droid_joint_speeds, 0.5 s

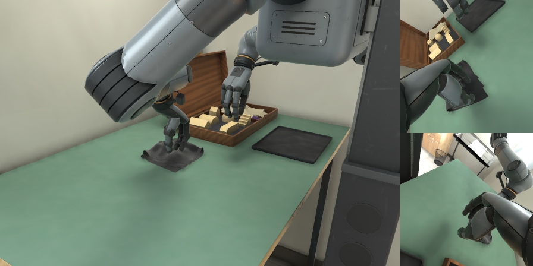R joints -23 53 -13 143 70 -73 -51, 291 -177 929, -1 0 -100, 2 100 0, 34, tips 17 21 124, 26 72 125, 6 72 124, -13 40 67. L joints 32 37 -67 109 54 -61 -21, 402 -8 844, -1 17 -98, 2 98 17, 30, tips 17 -24 123, 26 -70 125, 6 -70 125, -13 -40 67. Torso joints 761. Base. Camera -128 745 1224, 48 -81 -34, -85 -52 4

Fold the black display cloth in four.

[0.00, 0.00, 0.00, 0.00, 0.00, 0.00, 0.00, 0.64, 0.000, 0.000, 0.000, 0.000, 0.000, 0.000, 0.000, 0.000, 0.000, 0.000, 0.000, 0.000, 0.01, -0.04, -0.01, -0.04, -0.02, 0.00, 0.01, 0.69, 0.000, 0.000, 0.000, 0.000, 0.000, 0.000, 0.000, 0.000, 0.000, 0.000, 0.000, 0.000, 0.000, 0.000, 0.000, 0.000]
